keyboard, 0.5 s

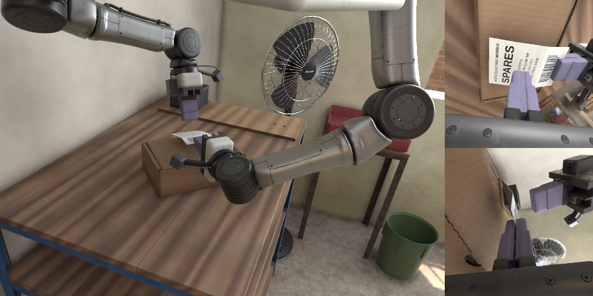R -19 366 706, -46 0 89, 0 -100 0, 0. L -58 331 781, 16 94 -31, 42 -34 -84, 0. Base. Camera 1329, 4 47 88, 100 -8 0

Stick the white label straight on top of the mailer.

R> d1 f16 s2 x1 L> f58 w1
